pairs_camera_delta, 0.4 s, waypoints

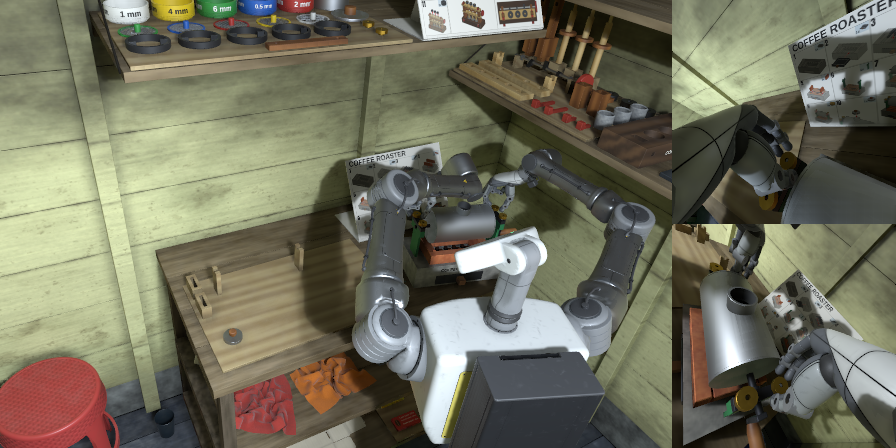R 539 -62 1839, -7 81 58, -84 -36 41, 29, tips 15 28 135, 26 73 136, 7 73 135, -11 44 70. L 264 -36 1773, -7 81 58, 93 26 -27, 28, tips 15 -28 134, 26 -73 135, 7 -73 135, -11 -44 69. Base. Camera 1202, 7 -81 -58

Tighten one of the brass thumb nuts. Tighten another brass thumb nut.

R: position x=+0 y=+0 z=+1 rotation rx=-0.2 ry=+0.1 rz=+0.1 grip=-8 thumb thumb_x=+1 thumb_y=+6 thumb_z=+0 index index_x=-1 index_y=-6 index_z=+0 middle middle_x=+0 middle_y=-4 middle_z=+1 ring ring_x=+0 ring_y=-1 ring_z=+2 | L: position x=+1 y=+0 z=+1 rotation rx=-0.1 ry=+0.0 rz=+0.2 grip=-6 thumb thumb_x=+1 thumb_y=-4 thumb_z=+0 index index_x=+0 index_y=+5 index_z=+0 middle middle_x=+0 middle_y=+5 middle_z=+0 ring ring_x=+0 ring_y=+1 ring_z=+2 | base forward=+0 left=+0 turn_left=+0.0
